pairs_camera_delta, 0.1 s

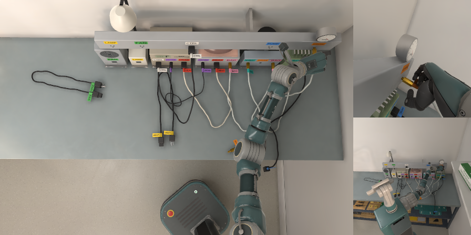R 565 -250 1107, 43 -31 84, 84 -20 -51, 15, tips 17 25 106, 17 68 108, 6 43 74, -10 40 66, -22 39 59. Base. Camera 2125, 0 -13 -99

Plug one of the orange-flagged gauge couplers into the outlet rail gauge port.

position x=+2 y=+8 z=-2 rotation rx=+1.6 ry=+5.1 rz=-2.4 grip=-7 thumb thumb_x=+0 thumb_y=+4 thumb_z=-1 index index_x=+0 index_y=-4 index_z=-2 middle middle_x=+0 middle_y=+0 middle_z=-1 ring ring_x=+0 ring_y=+0 ring_z=-1 little little_x=+0 little_y=+0 little_z=+0 | base forward=+0 left=+0 turn_left=+0.0
